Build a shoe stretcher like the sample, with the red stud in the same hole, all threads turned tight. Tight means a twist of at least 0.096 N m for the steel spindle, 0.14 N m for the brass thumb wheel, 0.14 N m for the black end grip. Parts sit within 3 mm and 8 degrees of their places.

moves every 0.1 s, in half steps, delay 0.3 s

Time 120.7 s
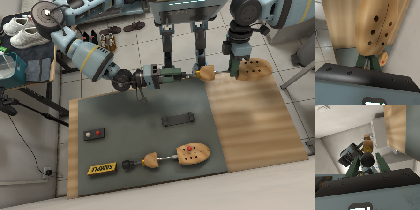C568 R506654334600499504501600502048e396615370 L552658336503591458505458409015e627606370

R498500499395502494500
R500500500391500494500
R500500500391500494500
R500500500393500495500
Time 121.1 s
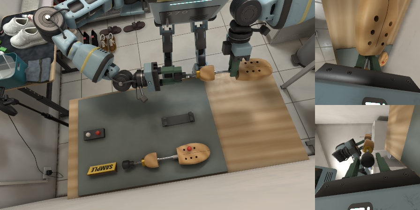C568 R506654334600499504502595469048e393623371 L552658336503591458505458409015e627606370

R500500500391500494500
R500500500391500494500e495530506
R500500500393502495500
R500500500394502493500
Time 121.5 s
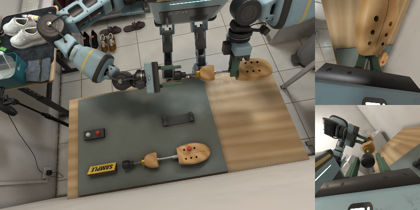C568 R506654334600499504504541409048e390631373 L552658336503591458505458409015e627606370

R499500502391500494500e496530507
R500500500393500495500
R502498501393500495500
R502500501391500494500
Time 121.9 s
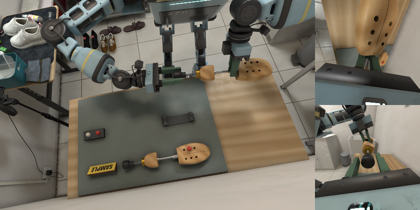C568 R506654334600499504503460408048e389638374 L552658337503591458505458409015e627606370

R500500500392500492500e499526506
R500500500394500493500
R500498500393500495500
R500500500391500494500
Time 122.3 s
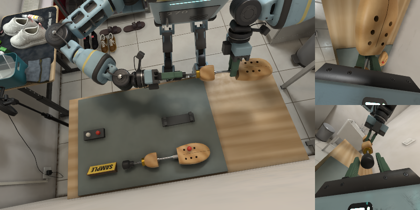C568 R506654334600500504501406467048e389645376 L552658336503591458505458409015e627606370

R500500500394500493500
R499500502394502493500
R499500502393502495500e505530507
R502500501393500495500
